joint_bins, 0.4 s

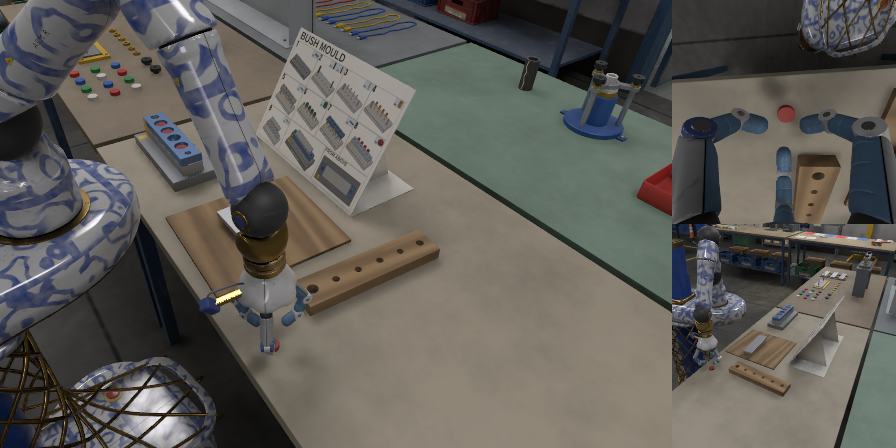R joints 54 40 -15 116 22 26 -131, 225 -381 46, 1 -1 -100, 70 71 0, 39, tips 0 -28 133, 24 13 133, -24 13 133. Torso joints 576. Base. Camera -96 -787 707, 58 50 -64, 68 -74 3

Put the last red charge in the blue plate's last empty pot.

133 138 134 127 131 118 125 70 128 128 128 128 128 128 128 128 128 128 128 128 128
